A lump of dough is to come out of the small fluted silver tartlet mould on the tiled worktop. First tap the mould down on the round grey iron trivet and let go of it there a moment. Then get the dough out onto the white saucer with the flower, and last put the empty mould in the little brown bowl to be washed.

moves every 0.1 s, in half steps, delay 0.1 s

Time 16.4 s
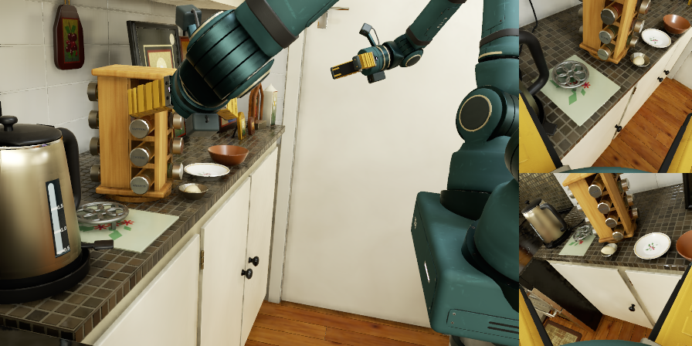C517 R554518553410528466473528592088e624448512 L476526410462542583592503540087e561454360

hold
R497502501
R493506501499500497500
R481516501498500495500
R467526502499502490500
R451536503500502487500
R440544501500504484500
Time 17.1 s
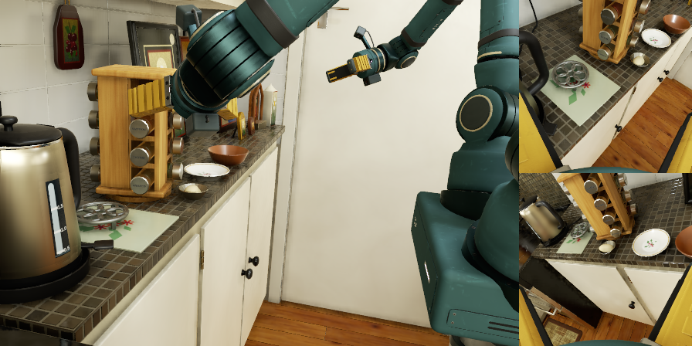C517 R551521554411531466475530592087e623449515 L476526410462542583592503540087e561454360

R428554497500504479500
R418560492501506478500
R408564484502506476500
R402568476505506473500
R401568469507508474500e435522524
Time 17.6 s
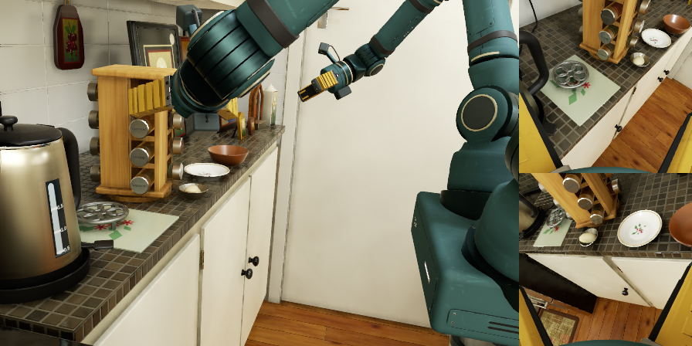C517 R530536552418547469484534593087e613454524 L476526410462542583592503540087e561454360

R398568458509510475500
R396566448511510476500
R398562440512512477500
R402558433516512479500
R412552427517512482500
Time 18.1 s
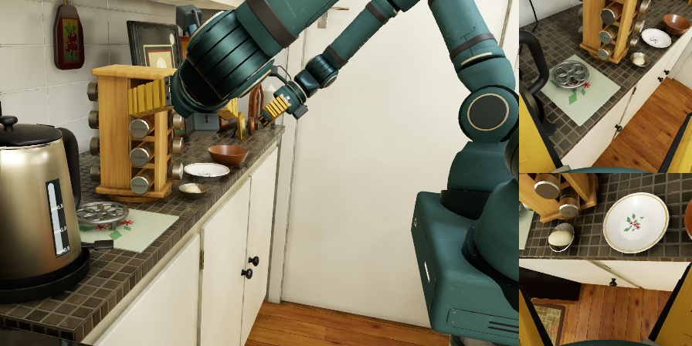C517 R503554540429567480499528596087e593461529 L476526410462542583592503540087e561454360

R420546422517512486500
R429540421517512489500
R438534421516510491500e432526474
R447526426515510492500e434520462
R454518429516510495500e444518465
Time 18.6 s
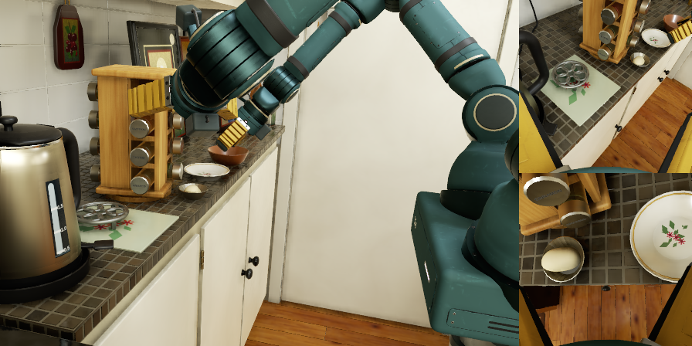C517 R482566520437578497511513599087e573469525 L476526410462542583592503540087e561454360

R467516439514508496500e456518472
R477514451510506499500e464514474
R483510461507504499500e473510478
R488504473506504501500
R494502485
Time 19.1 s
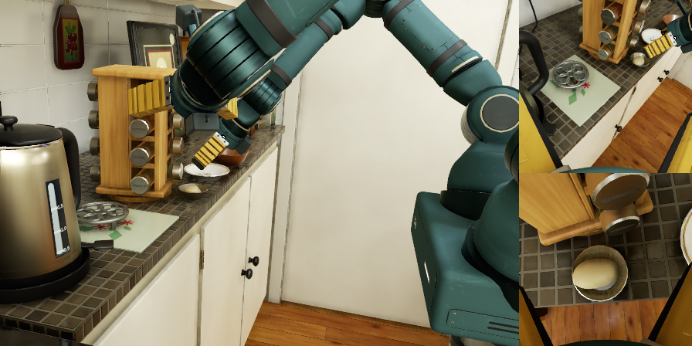C517 R474570505439579510518501598087e562473517 L476526410462542583592503540087e561454360

hold
hold
hold
R490528501500500500483
R480554503
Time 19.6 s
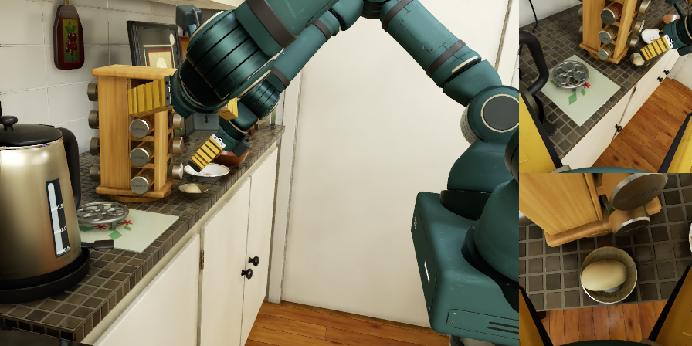C517 R473570503439579512519500598087e560473516 L476526410462542583592503540087e561454360

R477566504
R480560503
R487544502500500500500
R492530502
R496514500
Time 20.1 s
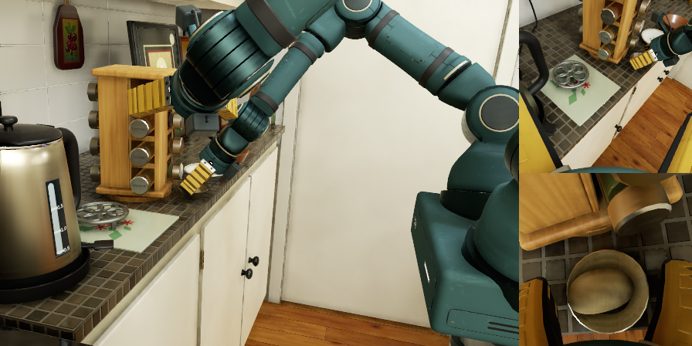C517 R468586504440579512519500598071e551486518 L476526410462542583592503540087e561454360

R500506500
hold
R500500500500500500484
hold
R500500500
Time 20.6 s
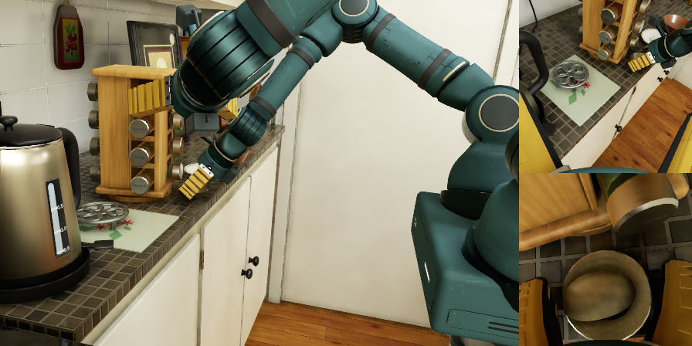C517 R467587504440579512519500598071e551487519 L476526410462542583592503540087e561454360

hold
hold
hold
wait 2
R504478497500496500500
R507456490500490500500
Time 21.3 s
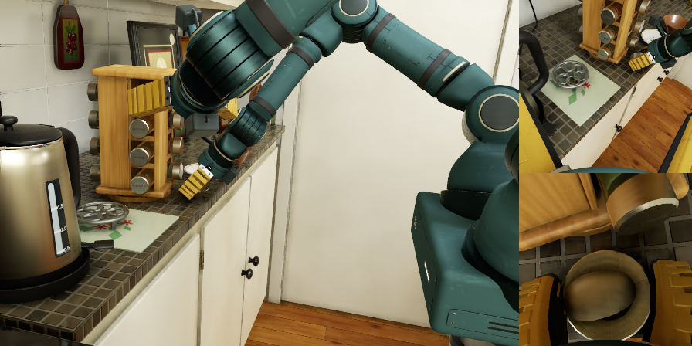C517 R467587504440579512519500598061e551487519 L476526410463542583592503540087e561454360

R510440469500486500500
R508434447500482500500
R501450423500480500500
R493474408500480500500
R487488402500480500500
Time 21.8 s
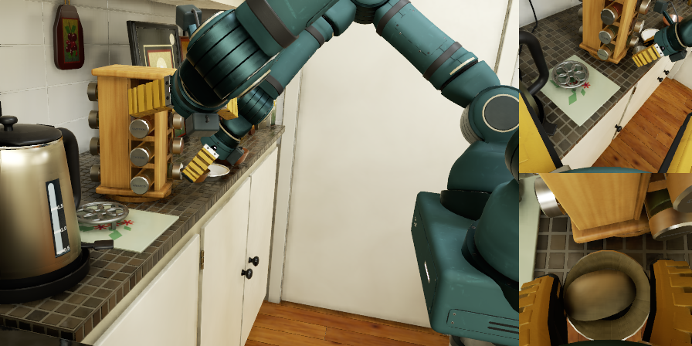C517 R469573493438579503506500600061e556476513 L476526410462542583592503540087e561454360

R478492402500480500500
R463496409500480500500
R443498417500480500500
R424500436500480500500e456546472
R409502453500480500500
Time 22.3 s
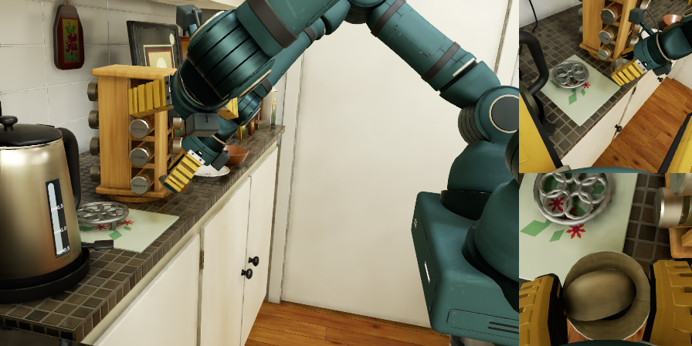C517 R461571468439579492487500599061e549478500 L476526410462542583592503540087e561454360

R403504472500480500500
R406506485499480502500
R419506494499484502500
R439504499499488502500
R467500502
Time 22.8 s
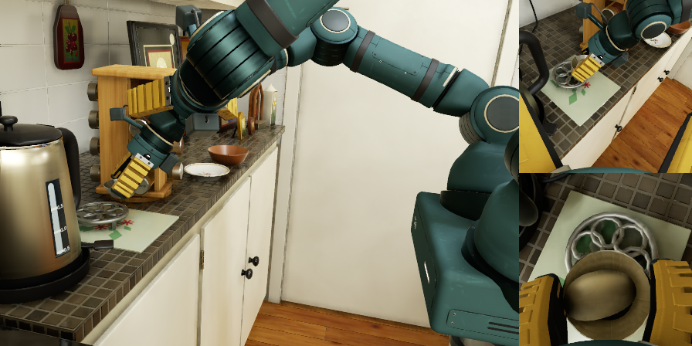C517 R437573460442579482470500595061e536501502 L476526410462542583592503540087e561454360

R489500503
R499500502500500500500
hold
hold
hold
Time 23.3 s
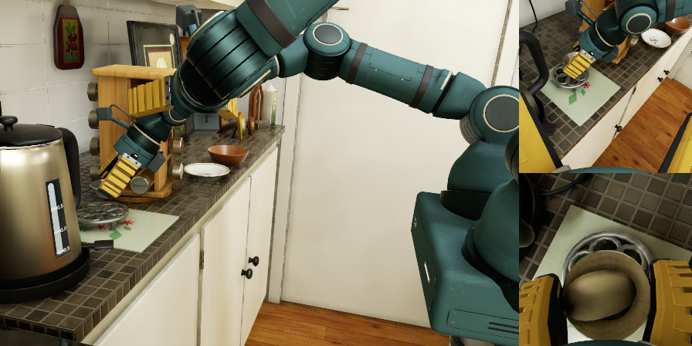C517 R433573460442579480467500594061e534507502 L476526410462542583592503540087e561454360

hold
R492512498
R484526496
R485530494
R489526494
R495520497
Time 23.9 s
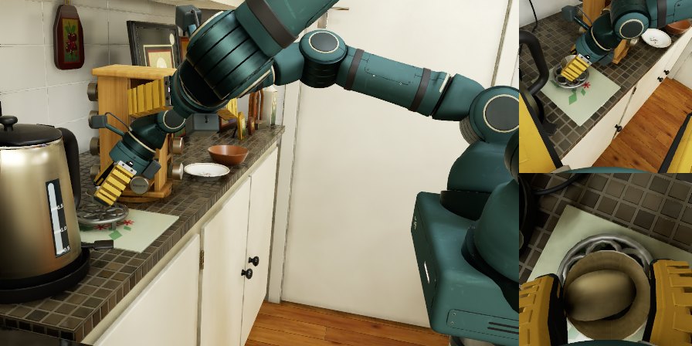C517 R431577459442579480467500595061e533511500 L476526410462542583592503540087e561454360

R498514499
R500508500
hold
hold
R500500500500500500510
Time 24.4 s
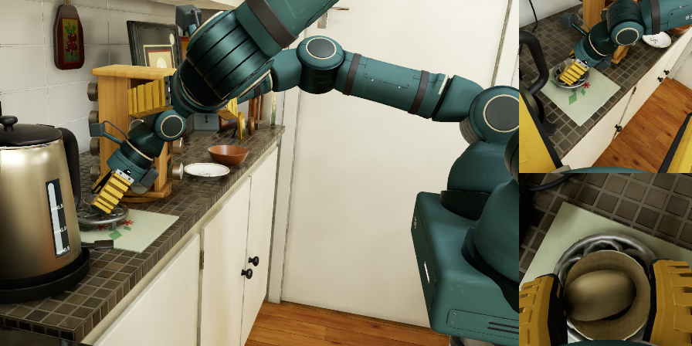C517 R430580459442579480467500595061e532514499 L476526410462542583592503540087e561454360

hold
hold
hold
R502498501498500504500
R505492503497500510500
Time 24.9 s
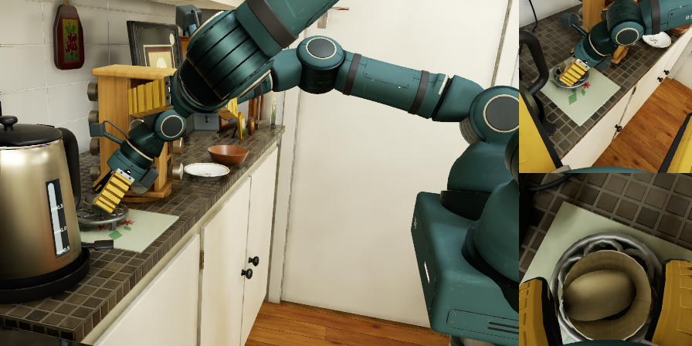C517 R430580459442579480467500595072e532514499 L476526410463542583592503540087e561454360

R511484506496500516500
R516478504493500521500
R515480506493502521500e516440488
R511482506495502518500e512450482
R511488501496498511500e508466486
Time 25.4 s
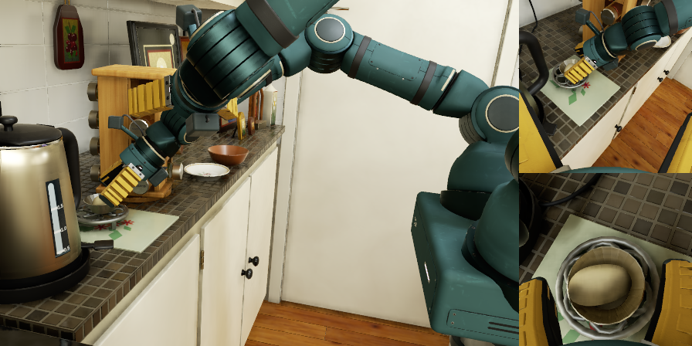C517 R433576460429567477468499595072e535503500 L476526410463542583592503540087e561454360

Re504484493
hold
R500502500
hold
hold
R490512497
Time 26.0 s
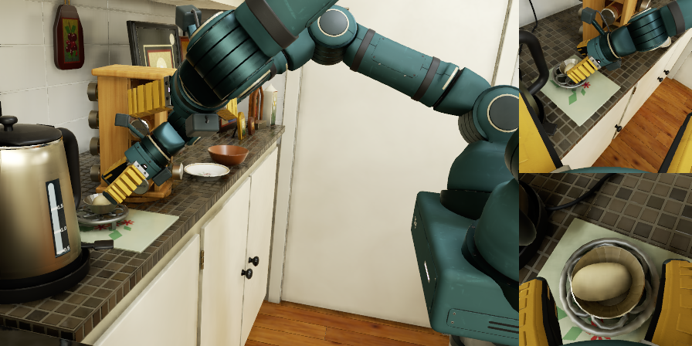C517 R434575460428564475467499594072e536498498 L476526410463542583592503540087e560454360

R481524492
R480526491e488530489
R484518496e490530501
hold
hold
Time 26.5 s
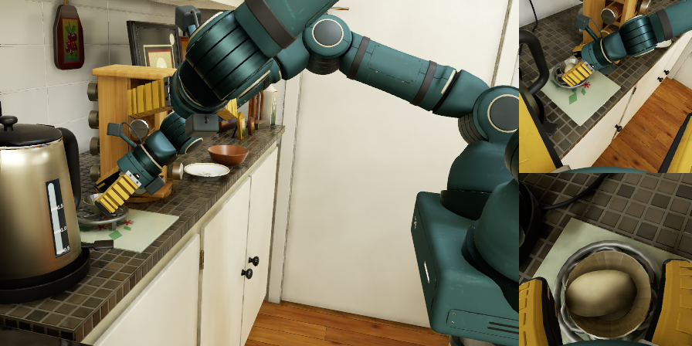C517 R431580459428564475467499594072e534504496 L476526410462542583592503540087e561454360

hold
R500502500498500499484
R500502500
hold
hold
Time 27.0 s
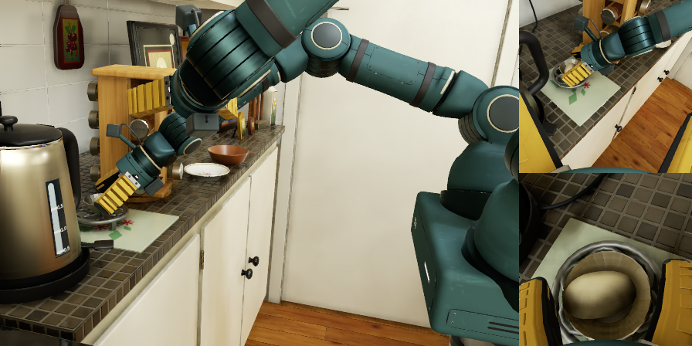C517 R430580459428564475467500594070e534505497 L476526410462542583592503540087e561454360

hold
hold
hold
hold
R510478499
R522458498
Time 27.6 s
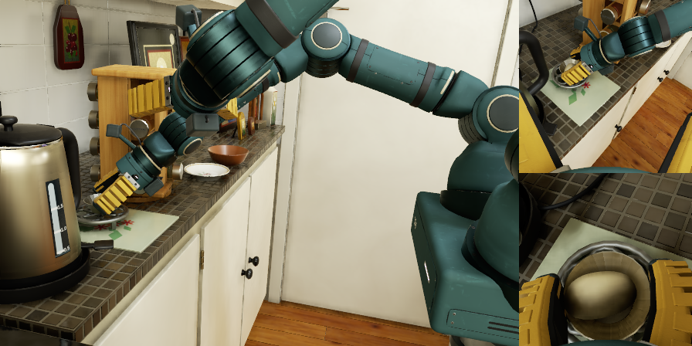C517 R430580459428564475467500594060e534505497 L476526410463542583592503540087e561454360

R536460501
R545480504
R548488508
R553488508
R573492512
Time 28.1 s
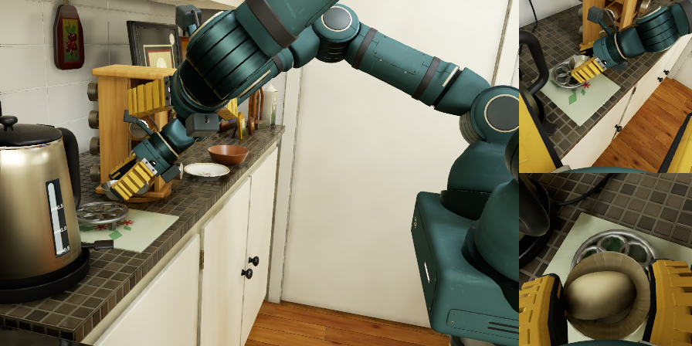C517 R440573460428564475468500595060e539497505 L476526410463542583592503540087e561454360

R594496524
R593498546
R587500566503500499500
R570504584511500497500
R553504595519502494500
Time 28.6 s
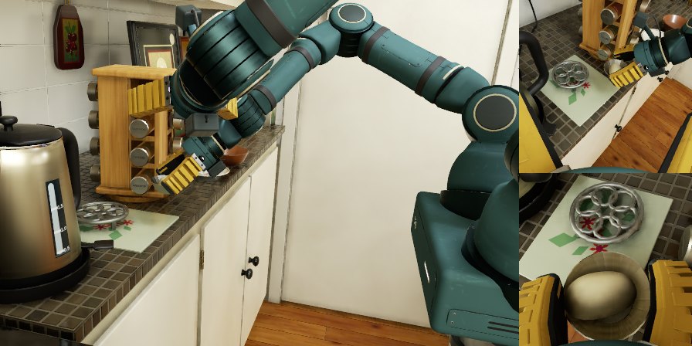C517 R462571469427564476468499595060e552494527 L476526410463542583592503540087e561454360

R540504606524504493500
R532504609527506492500
R527504610527506492500
R524504611527506492500
R523504613527504492500
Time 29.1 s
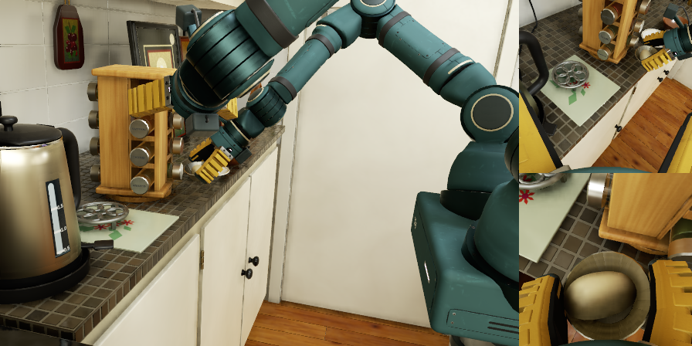C517 R474572499431572494471479593060e565481530 L476526410463542583592503540087e561454360

R524502611527504492500
R521502612526506494500
R516502609526506494500
R512504611527506492500
R505502608527504492500
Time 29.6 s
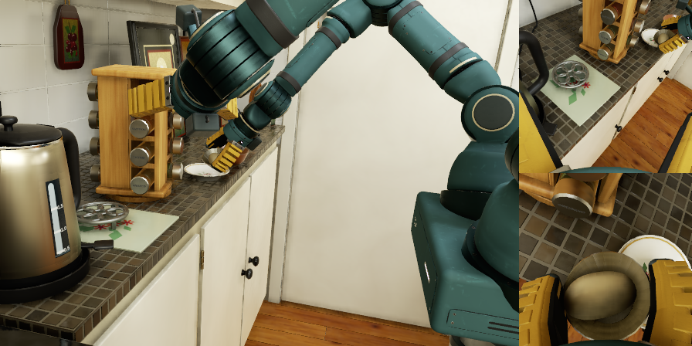C517 R479573526435575513472461588060e569476529 L476526410462542583592503540087e561454360

R501502594522504494500
R497504573516504495500
R496502545511502497500
R499500515
hold
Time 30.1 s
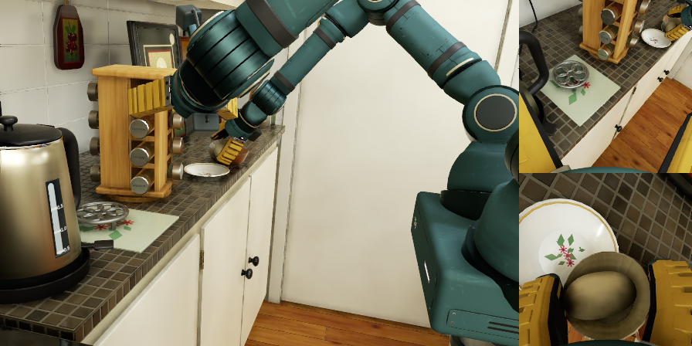C517 R479573548440575528472448581060e567477528 L476526410462542583592503540087e561454360

hold
R500502500506494497500
R498504499511486492500
R496504498513482489500
R496504498516478488500
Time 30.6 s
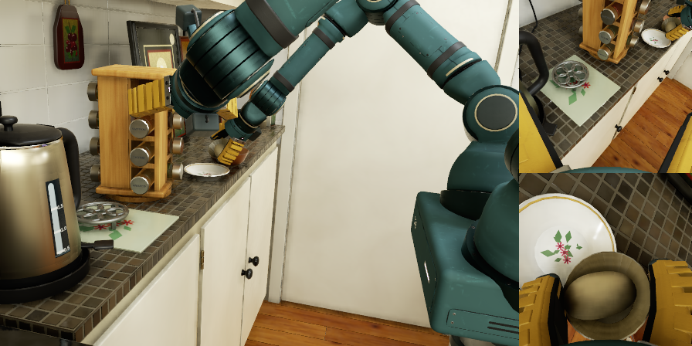C517 R479574548441575529465444575060e565476525 L476526410462542583592503540087e561454360

R496506498518476487500
R495506497519474485500
R492504498520474484500
R490504497520474484500
R490504497522474485500
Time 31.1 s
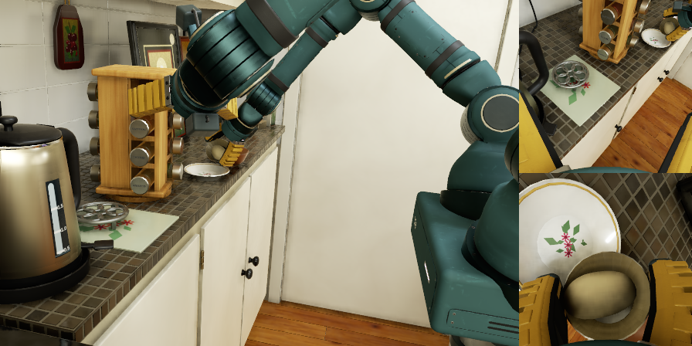C517 R477575548445578528442439554060e558475514 L476526410462542583592503540087e561454360

R492504498522474485500
R491502500522474485500
R488502498522474485500
R488502498521476486500
R489504499521476486500
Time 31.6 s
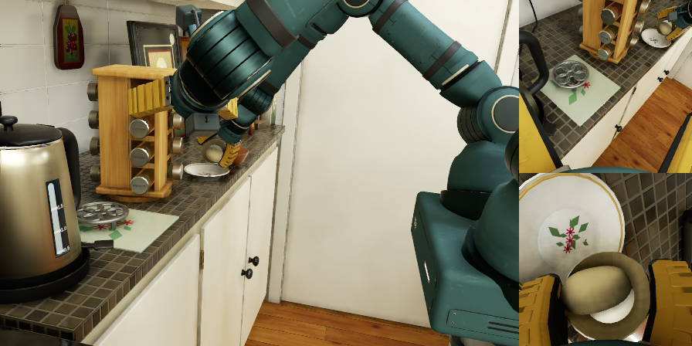C517 R475576547448580531425440528060e551476502 L476526410462542583592503540087e561454360

R491504500524474486500
R489504496524474486500
R489504496524474486500
R489506499524474486500
R491504500523476487500
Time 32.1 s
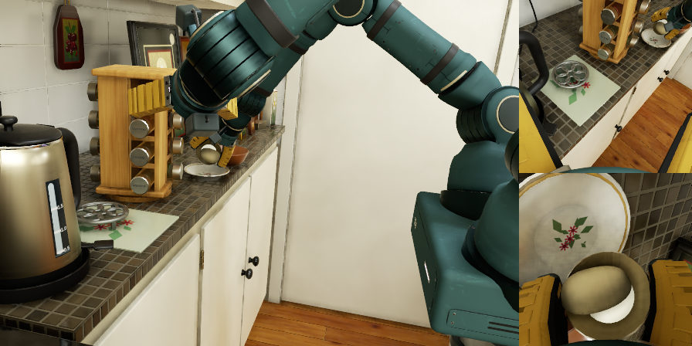C517 R472577547451579536414448497060e545480493 L476526410462542583592503540087e561454360

R491504500525474488500
R492504498525474488500
R492504498525476488500
R492504498524476490500
R494504499525476491500
